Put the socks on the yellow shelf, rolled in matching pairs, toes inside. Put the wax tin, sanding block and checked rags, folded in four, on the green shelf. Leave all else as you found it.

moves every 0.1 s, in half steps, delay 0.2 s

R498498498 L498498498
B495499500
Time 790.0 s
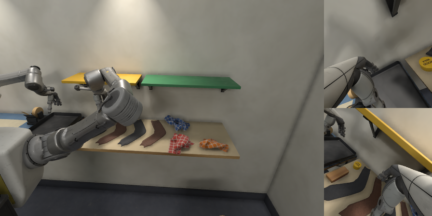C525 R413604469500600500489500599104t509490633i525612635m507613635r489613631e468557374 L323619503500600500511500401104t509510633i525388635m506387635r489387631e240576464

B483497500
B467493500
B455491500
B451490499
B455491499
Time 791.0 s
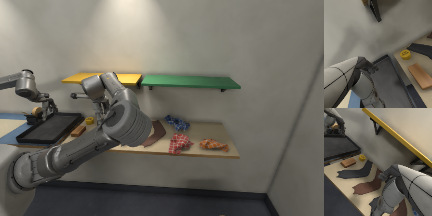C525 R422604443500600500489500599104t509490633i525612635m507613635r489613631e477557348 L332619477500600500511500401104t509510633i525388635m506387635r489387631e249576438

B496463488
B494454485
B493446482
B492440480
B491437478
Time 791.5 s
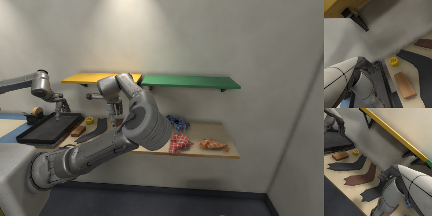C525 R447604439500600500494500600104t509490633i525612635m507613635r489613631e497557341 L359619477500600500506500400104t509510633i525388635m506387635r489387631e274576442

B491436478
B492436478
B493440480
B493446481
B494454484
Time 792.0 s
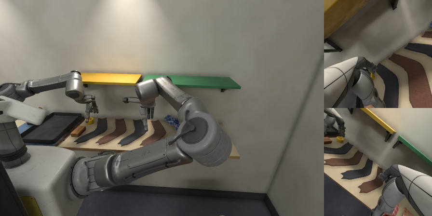C525 R489604429499600500502500600104t509490633i525612635m507613635r489613631e531557328 L404619474499600500498500400104t509510633i525388635m506387635r489387631e316576446

B495464487
B497474491
B498486495
hold
hold
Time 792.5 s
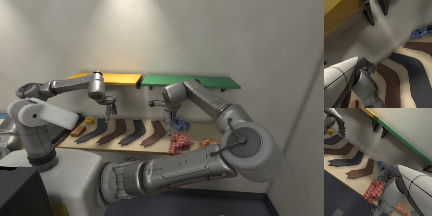C525 R511604422499600500506500600104t509490633i525612635m507613635r489613631e548557320 L427619471499600500494500400104t509510633i525388635m506387635r489387631e338576446

hold
hold
hold
hold
hold
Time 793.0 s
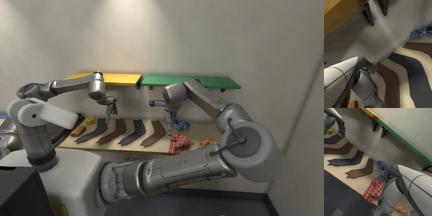C525 R510604422499600500506500600104t509490633i525612635m507613635r489613631e548557319 L427619471500600500494500400104t509510633i525388635m506387635r489387631e338576447

hold
hold
hold
R496504507t500501500i500499500m500498500r500498500e513506517 L501500496t500498500i500502500m500502500r500502500
R494508517502498500500t501505501i500495501m500495500r500495500e524516532 L503502495500502500500t501495501i500505501m500505500r500505500
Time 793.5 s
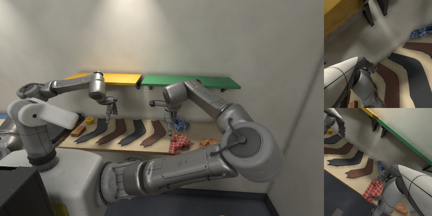C525 R510604422500600500506500600104t509490633i525612635m507613635r489613631e548557319 L427619471500600500494500400104t509510633i525388635m506387635r489387631e338576446

R492514527504498499500t501508501i500492501m500492500r500492500e533526546 L506504493500504500500t501492500i500508500m500509500r500508500
R491516531504498499500t502510500i500490500m500490500r500490500e532526550 L508506491500504500500t502491500i500509500m500510500r500510500
R491518535504498499500t502510500i500490500m500489500r500489500e529524555 L508506489500506500500t502490500i500510500m500511500r500511500
R489520541506498499500t502510500i500491499m500489500r500489500e532528560 L509508488500506500500t502490500i500510500m500511500r500511500
R487524544508498500500t502510500i500491500m500489500r500489500e538544571 L511508486500506498500t502489500i500511500m500511500r500511500
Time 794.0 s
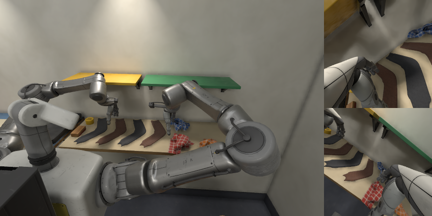C525 R509608430500600502504498600083t511501634i525600636m506601635r489601631e555562330 L429621470499600500491500400083t511499634i525399635m506399635r489399631e340577447

R488526549508496500500t502510500i500490500m500489500r500489500 L513510486500506498500t502489500i500511500m500511500r500511500
R487528550506496499500t502511500i500489500m500489500r500489500 L515510487500506500500t502489500i500511500m500511500r500511500
R486530554506496499500t502510500i500489500m500489500r500489500 L515510487500508500500t502489500i500511500m500511500r500511500
R488530557508498500500t502509500i500495500m500495500r500495500 L515510485500508500500t500497500i500502500m500501500r500506500
R484530558509498498500t500502500i500495500m500495500r500495500 L512510482500508500500t501486498i499508499m500504499r500505500
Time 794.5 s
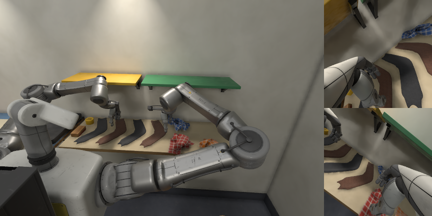C525 R506616444499600508501492600051t513517634i525584636m506584635r489584631e566583354 L433623467500600500485500401050t513482634i525416636m506416635r489416631e342578448

R482530556509496498500t500502500i500496500m500497500 L512510482500508500500t500501500i500502500m500502500r500501500
R484530558508496500500t500501500i500497500m500499500 L514510484500508498500t500499501i500503500m500505500r500502500
R486530558508496500500t501512498i500493499m500497499 L515510485500506498500t500497500i500503500m500502500
R486530556509496498500t500501500i500499500m500499500 L515510487500506500500t501482497i499510498m500504499
R486530554509496498500t500504500i500497500m500498500 L515510487500508500500t500499500i500501500m501500500
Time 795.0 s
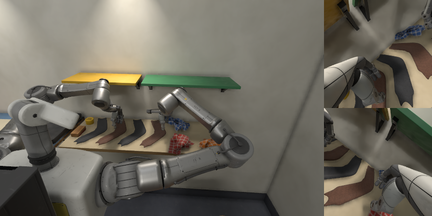C525 R502623459499599514499486599042t514521634i525579636m506580635r489579631e567597370 L437626463500600500478500402042t514479634i525421635m506421635r489420631e344579449

R487528552508496500500t499496501i500503500m500501500 L515510485500508500500t499505501i501497501m500500501
R487526550508496500500i500502500 L514510484500506500500i501494501m500499501
R488526549508498500500m500501500 L511508486500506500500
R489524545508498500500 L511508488500506498500
R490522539506498499500 L511508488500506498500
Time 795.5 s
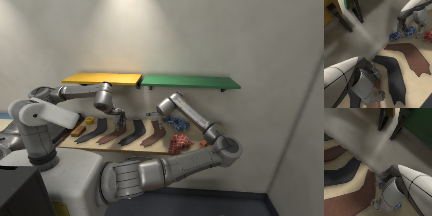C525 R499632475499598521495479598039t514524634i525578635m506579635r489579631e564609384 L442630460499600500472500404039t514477634i525422635m507421636r489421631e348581450

R491518535506498499500 L508506489500506500500
R491514531506498501500 L506504491
R493510523504498501500 L506502493500502500500
R494508517 L503502495500502500500
L501500496
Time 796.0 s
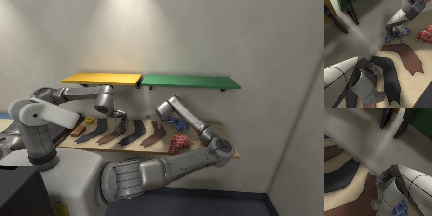C525 R497638485498597525494475597039t514523634i525578635m506579635r489579631e562615389 L444632458500600500468500405039t514477634i525422635m507421636r489421631e350582450

R498500502
R498498498502500500500
hold
hold
hold
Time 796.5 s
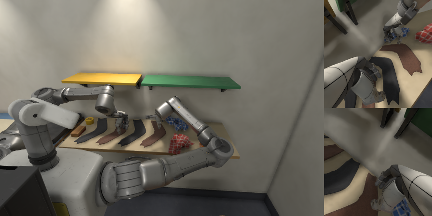C525 R497638486498597526494474596039t514523634i525578635m506579635r489579631e561616390 L445632457500600500468500405039t514477634i525422635m507421636r489421631e351582450

hold
R496496497 L496498497
R496494497
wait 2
R498498498 L498498498
hold
R498498502 L503500496500502500500
R496500509498498500500 L513504495500504498500
R494502517494496499500 L524508495500508498500
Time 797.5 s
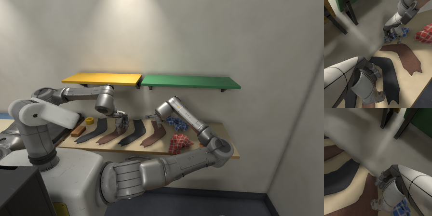C525 R497638486498597526494474596039t514523634i525578635m506579635r489579631e561616390 L445632457500600500467500405039t514477634i525422635m507421636r489421631e351582450

R495504525494496499500 L532510493502510498500
R495504532494496499500 L540512492502510498500
R495504534492496498500 L547512490502512498500
R492506537492496498500 L549514490502514498500
R492506539492496498500 L551516490502516498500
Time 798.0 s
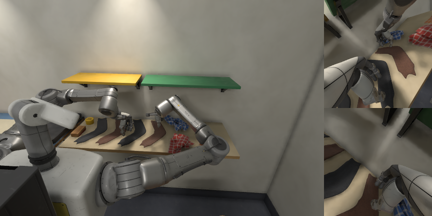C525 R496639492498598520490479597039t514523634i525578635m506579635r489579631e557617398 L453635456501600501460501408039t514477634i525422635m507421636r489421631e358584451

R492508539490496498500 L551518490502514498500
R492506539492496498500 L552518488503514496500
R492506537492496498500 L549518490503514496500
R493508533492496498500 L545518491503512496500
R494508527494496499500 L539518492502510498500
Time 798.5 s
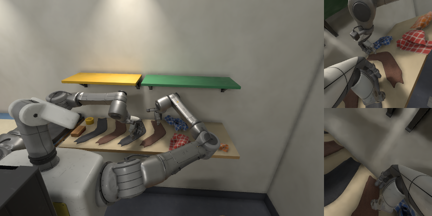C525 R494642502498599512486488598039t514523634i525578635m506579635r489579631e552618406 L466639454501600503449503414039t514477634i525422635m507421636r489421631e367587451

R495510522494496499500 L530516492502508498500
R497508516496498499500 L520516494500506498500e516524501
R496510509498500500500 L511516496500504498500
R497512504498500500500 L502516498
R498514500 L498516498
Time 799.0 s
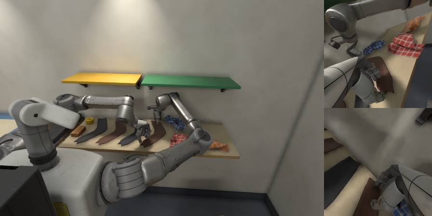C525 R493645509499600506483494598039t514523634i525578635m506579635r489579631e546619413 L476644453502600504442505419039t514477634i525422635m507421636r489421631e375591451

R498514498498500500500 L498518498
R498516498e495516503 L498518498
R498514498e495516503 L498514498
R498510498e495512503 L498510498
R498504498 L498506498
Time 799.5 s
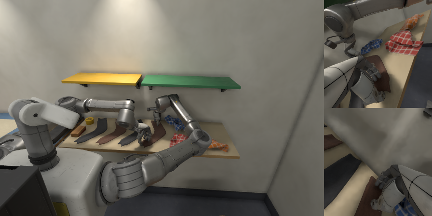C525 R493650510499600504483496598039t514523634i525578635m506579635r489579631e545622413 L477650453503600504441505419039t514477634i525422635m507421636r489421631e375595451

hold
hold
R498500500
Rt500499500 Lt500501500
Rt501503500i500497500m500497500r500496500 Lt501496500i500503500m500504500r500504500
Rt501505500i500495500m500495500r500495500 Lt501495500i500505500m500506500r500505500
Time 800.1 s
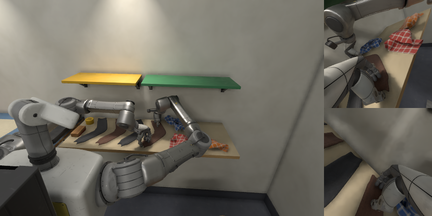C525 R493651510499600504483496598039t514523634i525578635m506579635r489579631e545623413 L477651453503600504441505419039t514477634i525422635m507421636r489421631e375595451

Rr500495500 Lr500505500
Rt501504500i500495500m500495500r500495500 Lt501495500i500505500m500506500r500505500
Rt501504500i500495500m500495500r500495500 Lt501495500i500505500m500506500r500505500
Ri500495500r500495500 Li500505500m500506500r500505500
Rt501504500i500495500m500495500r500495500 Lt501495500i500505500m500506500r500505500
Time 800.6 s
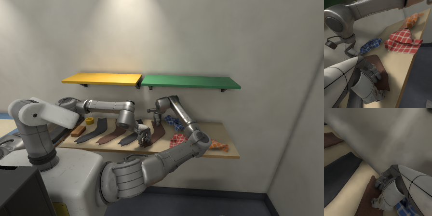C525 R493651509499600504483496598028t515528634i525572635m506572635r489572631e545623413 L477651452503600504441505419028t515473634i525428635m506430636r489428631e375595451

Rt501504500i500495500m500495500r500495500 Lt501494500i500505500m500506500r500505500
Rt501504500i500495500r500495500 Lt501494500i500505500m500506500r500505500
Rt501505500i500495500m500495500r500495500 Lt501493500i500505500m500506500r500505500
Rt501505500i500495500m500495500r500495500 Lt501493500i500505500m500506500r500505500
Rt501505500i500495500m500495500r500495500 Lt501493499i500505500m500507499r500505500
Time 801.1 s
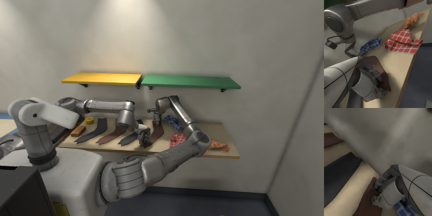C525 R493651509499600504483496598016t516532634i525564636m506565635r489564631e545623413 L477651452503600504441505419015t515468635i525436636m507438636r489436631e375595451

Rt501506500i500494500m500495500r500495500 Lt501493499i500506500m500507499r500505500
Rt501506500i500494500m500495500r500495500 Lt501493500i500506500m500507499r500505500
Rt501506500i500494500m500495500r500495500 Li500506500m500506500r500505500
Rt501507500i500494499m500495500r500494500 Lt501495500i500506499r500505500
Rt501507500i500495499m500495500r500495500 Lt501493499i500506498m500501499r500505500
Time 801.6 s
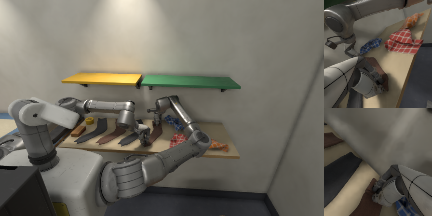C525 R493651509499600504483496598003t516538635i525556636m506557635r489556632e545623413 L477651453503600504441505419000t517460635i525443636m507446636r489443632e375595451

Rt501508499m500495500
Rt502518494i497491497m500495498 Lt501491497i498504499m499505498
Rt504532487i495484493m499491495 Lt503477491i496512495m499509496
Rt506543479i493478489m499488493 Lt504466483i494519491m499513494
Rt506542479 Lt505462481i494522490m499513493
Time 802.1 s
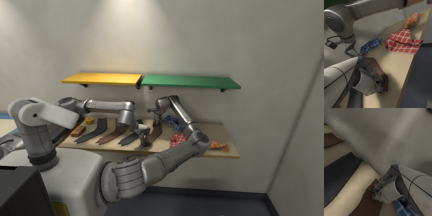C525 R493651509499600504483496598000t517540636i525553636m506553636r489552632e545623413 L477651453503600504441505419000t517458635i526445636m506446636r489448632e375595451

Rt506541479 Lt505463481
Rt506541479 Lt505463481
Rt506541479 Lt504468483
Rt506541479 Lt504469483
Rt506541479 Lt504469482
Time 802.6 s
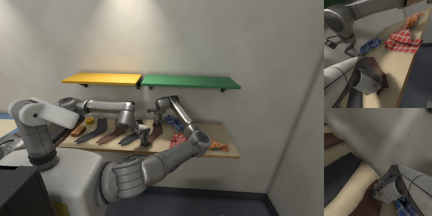C525 R493651510499600504483496598000t517541636i526553635m508554636r489551632e545623413 L477651452503600504441505419000t518451633i526446636m505455632r489448632e375595451

R498500498t506541479 L498498500t504469483
R497498495t506541479 L498492500t504469483
R497496493t506541479 L498488500t504469483
R498494489t506541479 L500484500500498500500t504469483
R498492489t506541479 L500482500t504469483
R498492491t506541479 L498484500t504469483m500504498
Rt506541479 L498490500t504469483
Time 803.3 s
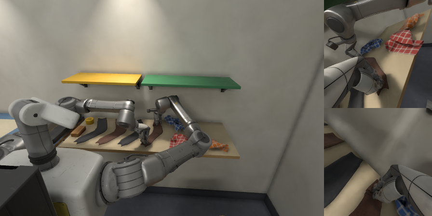C525 R493650508499600504483496598000t517541636i526553635m508554636r489551632e546622412 L477649453503600504442505419000t518451633i526445636m505455632r489448632e376594451

Rt506541479 Lt499500500i498502499m501491503r500496500
R498496498t506541479 L498498498500498500500t499503501i499501499m501490503
Rt506541479 Lt500498499i498504498m501492502
Rt506541479 Lt502488495i498511496m500498501
Rt506541479 Lt502489495m500498501
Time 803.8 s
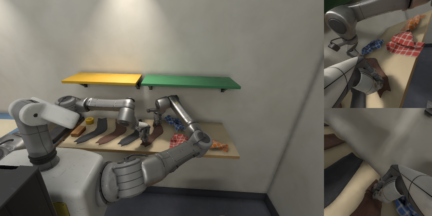C525 R493650508499600504483496598000t517541636i526553635m508554636r489551632e546622412 L477647453503600504443505418000t518451633i526443636m506452632r489445631e376593451

Rt506541479 Lt501494497i498509497m500496502r500499500
Rt506541479 L500498502t499506500i499498500m500490503r500491501
Rt506541479 L501498504t496523501i500484500m500478504r500485501
R499498496t506541479 L501498504500498500500t495527502i500476500m500464506r500481500
Rt506541479 L503498507500496500500t496527501i501478500m500475501r500481499
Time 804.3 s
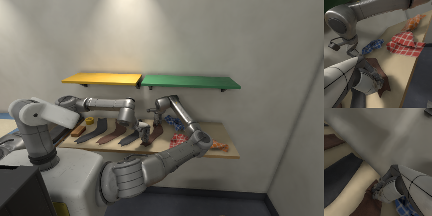C525 R493649508499600504483496598000t517541636i526553635m508554636r489551632e546622412 L477647454503600504443505418000t518451632i526442637m506448633r489440632e376593451

R499498494t506541479 L504498509500496500500i499487499m500487499
Rt506541479 L504498509500496500500t499506500
R497498495t506541479 L502498509500496500500
R497496495t506541479 L502498509500496500500i499500500
R499498494t506541479 L504498509
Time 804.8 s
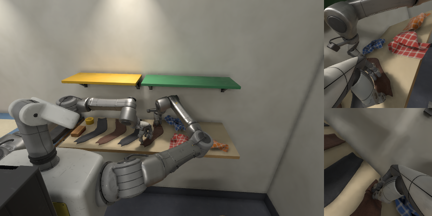C525 R493650507499600504483496598000t517541636i526553635m508554636r489551632e547622412 L479647456502600504445504416047t513481634i526418636m506418635r489418631e378593450

Rt506541479 L504498509500498500500t500499500i499501500
R499498496t506541479 L503498507500496500500
Rt506541479 L501498504
R497496495t506541479 L502498502500498500500
Rt506541479
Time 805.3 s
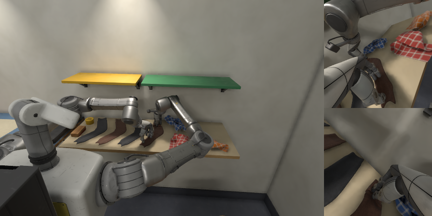C525 R493650506499600504483496598000t517541636i526553635m508554636r489551632e547622411 L480647459502600503448504415046t514480634i525418636m506418635r489418631e379593450

Rt506541479 L498502500
Rt506541479 L498508500
Rt506541479 L498512498
Rt506541479 L498514498
Rt506541479 L498514498
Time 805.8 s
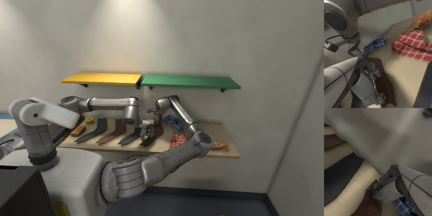C525 R493650506499600504483496598000t517541636i526553635m508554636r489551632e547622411 L480649459502600503448504414046t514480634i525418636m506418635r489418631e380594450

Rt506541479 L498510500
Rt506541479
Rt506541479
Rt506541479
Rt506541479
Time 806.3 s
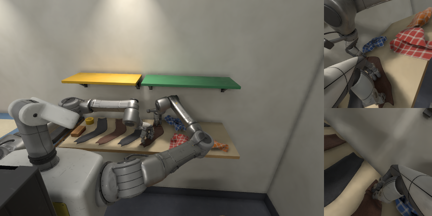C525 R493650506499600504483496598000t517541636i526553635m508554636r489551632e547622411 L480651459501600503448503414046t514480634i525418636m506418635r489418631e380595450

Rt506541479 Lt500498501i500503500m501503500r500502500
Rt506541479 Lt501496501i500506500m501505500r500505500
Rt506541479 Lm500505500
Rt506541479 Lt501495500i500506500m500505500r500505500
Rt506541479 Lt501494500i500506500m500505500r500505500
Rt506541479 Lt501494500i500506500m500505500r500505500
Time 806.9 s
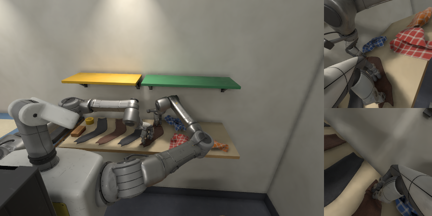C525 R493649506499600504483496598000t517541636i526553635m508554636r489551632e547622411 L480651459501600503448503414039t514479635i525424636m506423635r489423631e380595450

Rt506541479 Lt501494500i500506500m500505500r500505500
Rt506541479 Lt501493500i500506500m500505500r500505500
Rt506541479 Lt501493500i500506500m500505500r500505500
Rt506541479 Lt501493500i500507500m500506500r500505500
Rt506541479 Lt501493500i500507500m500506500r500505500
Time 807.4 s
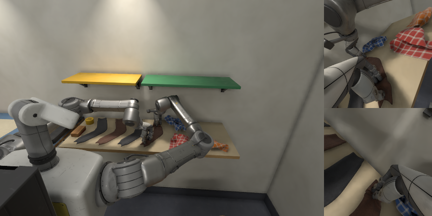C525 R493649506499600504483496598000t517541636i526553635m508554636r489551632e547622411 L480651459501600503448503414024t515472635i525433636m507431636r489431631e380595450

Rt506541479 Lt501492499i500507499m500506499r500505500
Rt506541479 Lt501492499i500508499m500506499r500505500
Rt506541479 Lt501492500i500507500m500505500r500505500
Rt506541479 Lt501495500i500506500m500504500r500505500
Rt506541479 Lt501495500i500506499m500505500r500505500
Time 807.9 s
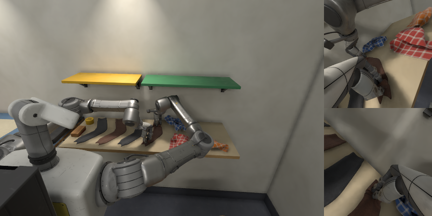C525 R493650506499600504483496598000t517541636i526553635m508554636r489551632e547622411 L480651459502600503448503414006t516464635i525443636m507440635r489439631e380595450

Rt506541479 Lt501493500m500505500r500505500
Rt506541479 Lm500505500r500505500
Rt506541479 Lt500498499m500505500r500505500
Rt506541479 Lt502486495i498508497m500504498r500504500
Rt506541479 Lt503472489i495515494m499508496
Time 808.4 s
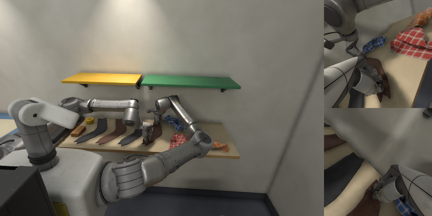C525 R493649506499600504483496598000t517541636i526553635m508554636r489551632e547622411 L480651459502600503448503414000t516461636i526446636m507445636r489446632e380595450

Rt506541479 Lt505459481i493520490m499510494
Rt506541479 Lt506458480i493522489m499511494
R498498500t506541479 Lt505459480
Rt506541479 Lt505460480
Rt506541479 Lt505460480
Rt506541479 Lt505460480
Rt506541479 Lt505460480
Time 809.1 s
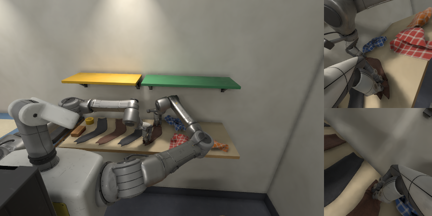C525 R493650506499600504483496598000t517541636i526553635m508554636r489551632e547622411 L480651459502600503448503414000t517459635i526446636m509445636r489448632e380595450

Rt506541479 Lt505460480
R498494498502500500500t506541479 L496498497t505460480
R496490497506500499500t506541479 L496490499t505460480
R496484497510502500500t506541479 L496480499498500500500t505460480
R495478495514502503500t506541479 L494468499498500502500t505460480
R495476495518502504500t506541479 L493462496498500502500t505460480
R495476495518504502500t506541479 L495460497t505460480e496492499
R493476496518502502500t506541479 L492460498498500502500t505460480
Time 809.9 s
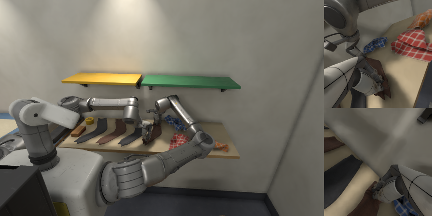C525 R493646506498599512484488598000t517541636i526553635m508554636r489551632e550621408 L480646459501600502448502414000t517458635i526446636m509445636r489448632e379591450

R493476496518502502500t506541479 L492462500t505460480
R493478496516502503500t506541479 L490466500t505460480
R491480496514502503500t506541479 L490472500498500500500t505460480
R484484497512500502500t506541479 L484480499t505460480
R476488499512500501500t506541479 L477484501t505460480
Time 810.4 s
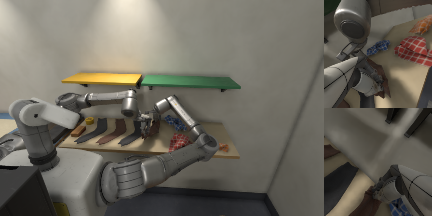C525 R491640506496596527487472595000t517541636i526553635m508554636r489551632e552622405 L478637459500600501448501414000t517458635i526446636m509445636r489448632e377588450

R465490501512500501500t506541479 L466484505500502500500t505460480
R453494500513498499500t506541479 L456484507t505460480
R440496502517498497500t506541479 L445484511498502500500t505460480
R434496504519498498500t506541479 L436484513498502502500t505460480
R427498505519498498500t506541479 L432482514498504502500t505460480
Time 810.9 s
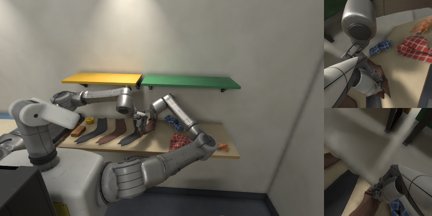C525 R483637506494595532488468594000t517541636i526553635m508554636r489551632e549622409 L470635460500600501447501415000t517458635i526446636m509445636r489448632e368587451

R425500505519498496500t506541479e467528532 L432484512t505460480
R427504505520498494500t506541479e465530531 L434486513498502502500t505460480
R432504504520500494500t506541479 L438486511498504502500t505460480
R436508505t506541479 L443486510t505460480
R440510506t506541479 L447488509498502502500t505460480
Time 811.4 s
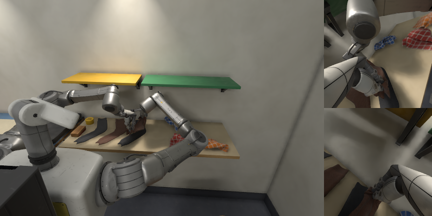C525 R465635508490593534486465593000t517541636i526553635m508554636r489551632e539624419 L452633463500600501445501417000t517458635i526446636m509445636r489449632e349587451

R441512506516502491500t506541479 L449492510t505460480
R441514506514500491500t506541479 L449494510497504504500t505460480
R440514506512500490500t506541479 L449496510t505460480
R441512506510502490500t506541479e453516531 L449500508t505460480
R441514506508502489500t506541479 L449502508498502502500t505460480
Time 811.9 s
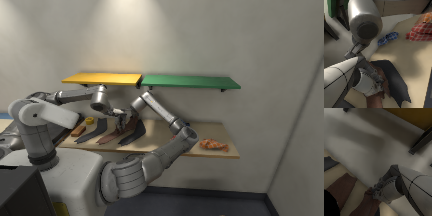C525 R450635510489593534484465592000t517541636i526552635m508554636r489551632e530624427 L438634465501600501443501418000t517458635i526446636m509445636r489449632e335589449

R443512506508500491500t506541479 L454504507t505460480
R450510506506500493500t506541479 L458506505499502504500t505460480
R456510505506502493500t506541479 L462506504t505460480
R462508504504502493500t506541479 L469504504499502504500t505460480
R469506502t506541479 L477502501t505460480
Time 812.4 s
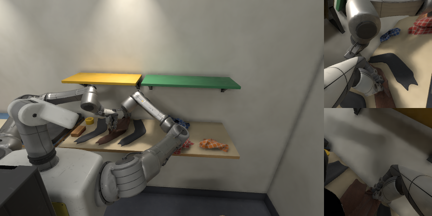C525 R437637512490594533481466592000t517541636i526552635m508554636r489551632e520625433 L426636467501600500442501418000t517458635i526446636m509445636r489449632e322592446

R482504500t506541479 L488502499t505460480
R492502498503504496500t506541479 Lt505460480
Rt506541479 L500496498t505460480
Rt506541479 Lt505460480
Rt506541479 Lt505460480
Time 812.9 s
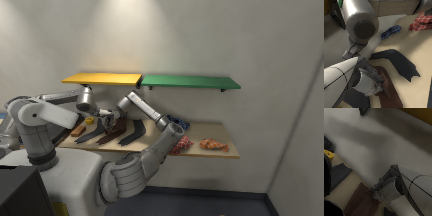C525 R432638513491594532480467592000t517541636i526552635m508554636r489551632e516625435 L421637468501600500442501419000t517458635i526446636m509445636r489449632e319593444

R496502499t506541479 L500498498t505460480
Rt506541479 L499502496500502502500t505460480
R496502499501502494500t506541479 L495504493t505460480
R496502497499502496500t506541479 L491508492502502502500t505460480
R496502497498502498500t506541479 L489512492t505460480
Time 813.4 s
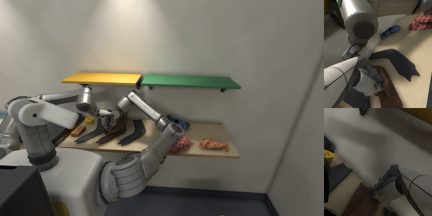C525 R431639513492594532480467592000t517541636i526552635m508554636r489551632e516625436 L421638467501600499441500419000t517458635i526446636m509445636r489449632e318593444

R498502500496502497500t506541479 L490516490t505460480
R498502500495502497500t506541479 L490518490500502500500t505460480
R496502499495502497500t506541479 L491518494t505460480
R494502501494500499500t506541479 L495516497500502500500t505460480
R493504505494498499500t506541479 L498516502t505460480
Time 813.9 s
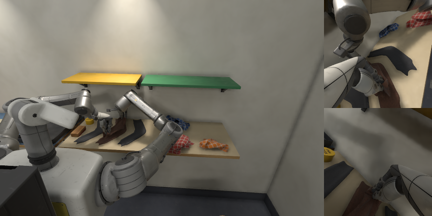C525 R431640513495596528480471594000t517541636i526552635m508554636r489551632e514624437 L418642466500600500440500420000t517458635i526446636m509445636r489449632e316595443

R492508509492498498500t506541479 L500520508500502500500t505460480
R491512512490498498500t506541479 L501520513t505460480
R491514512490498498500t506541479 L501516513500502500500t505460480
R492514507490498498500t506541479 L501512506500502500500t505460480
R494512501490498498500t506541479 L500508500t505460480
